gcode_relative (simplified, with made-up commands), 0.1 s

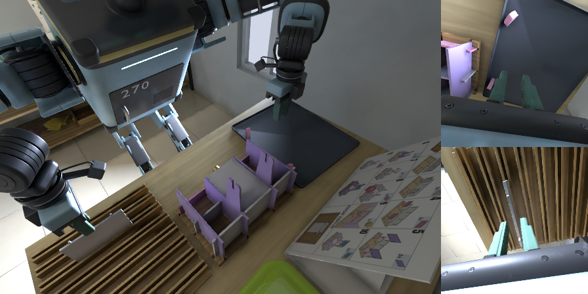R 400 -336 885, 2 0 -100, 100 -1 2, 22. L 464 232 899, 0 -1 -100, 0 100 -1, 25. Base. Camera 746 -237 1322, -53 43 -73, 66 75 -4

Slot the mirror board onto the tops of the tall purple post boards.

T1 G91 G1 X0.3 Y0.5 Z-5.1 A0.0 B0.3 C0.2 S22.1
